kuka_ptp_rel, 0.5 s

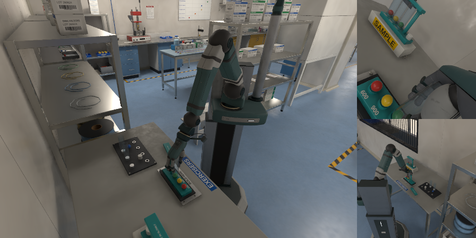R joints 37 30 127 -17 0, 465 -286 949, 4 -3 -100, 80 -60 4, 25, tips 15 26 124, 24 65 126, 7 66 125. Torso joints 709. Base. Camera 1084 -212 1587, -85 -9 -52, -11 99 1

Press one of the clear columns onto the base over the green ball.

PTP_REL {A1 -0.05, A2 3.39, A3 -0.55, A4 -2.85, A5 0.03}
GRIP(10.3)
